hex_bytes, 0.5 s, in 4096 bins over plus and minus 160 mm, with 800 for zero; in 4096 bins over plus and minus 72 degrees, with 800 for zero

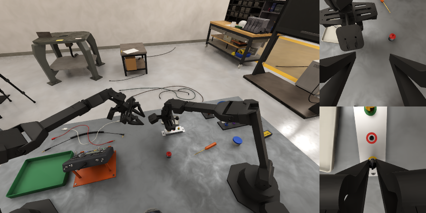R 51 638 515, 1 100 1, 25 1 -97, 9. L -88 480 446, 61 79 0, -1 1 -100, 50. Camera 676, 0 66 75, 100 0 0

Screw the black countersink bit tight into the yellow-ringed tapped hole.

8147DD8027FB802E8FFFF8008008008028028023D3
